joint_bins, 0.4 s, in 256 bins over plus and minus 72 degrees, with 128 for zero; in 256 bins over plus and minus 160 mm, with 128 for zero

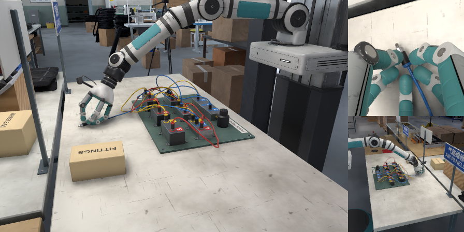R joints 9 76 50 49 28 107, 902 -45 20, 58 27 -77, -70 -32 -64, 21, tips 0 -19 145, 19 -6 144, 11 14 144, -11 14 144, -17 -5 144. Torso joints 728. Base. Camera 915 960 437, -31 -87 -39, -94 34 0

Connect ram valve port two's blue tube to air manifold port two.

128 128 129 129 128 126 14 128 135 128 122 130 128 124 123 128 131 123 128 134 130 128 128 128 128 128
